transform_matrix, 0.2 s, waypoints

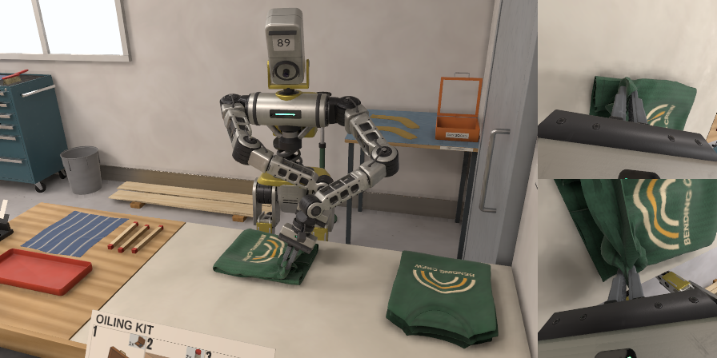R 322 105 866, -3 -33 -95, -15 -93 33, 6. L 514 79 866, 23 -35 -91, -15 -93 33, 6. Base. Camera 1761 365 1729, -88 -23 -40, -24 97 -4
right matrix: 0.988 -0.150 -0.033 0.322 -0.153 -0.933 -0.325 0.105 0.019 0.326 -0.945 0.866; gripper: 0.006
left matrix: 0.963 -0.149 0.226 0.514 -0.062 -0.933 -0.355 0.079 0.264 0.328 -0.907 0.866; gripper: 0.006
base: 0.000 0.000 0.000

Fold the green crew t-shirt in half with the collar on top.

right matrix: 0.988 -0.150 -0.034 0.323 -0.153 -0.939 -0.307 0.114 0.014 0.308 -0.951 0.863; gripper: 0.004
left matrix: 0.963 -0.149 0.224 0.516 -0.067 -0.939 -0.337 0.087 0.261 0.310 -0.914 0.863; gripper: 0.005
